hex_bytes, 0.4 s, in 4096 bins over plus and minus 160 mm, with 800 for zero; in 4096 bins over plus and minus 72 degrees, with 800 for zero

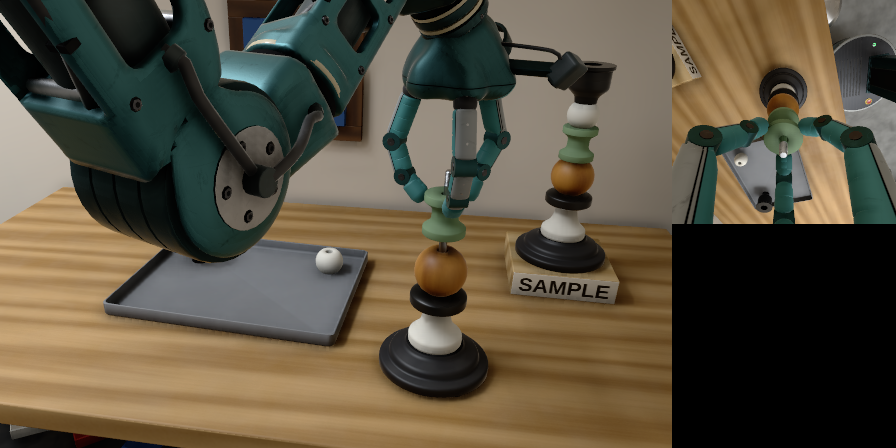R 107 200 530, 0 100 -1, -85 0 -52, 37, tips 0 -27 152, 23 13 152, -23 13 152. Base. Camera 1249, 0 40 92, 100 -1 0

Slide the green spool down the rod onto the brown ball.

7FF8008B3800800800D9E800800800800800800800800800800800800
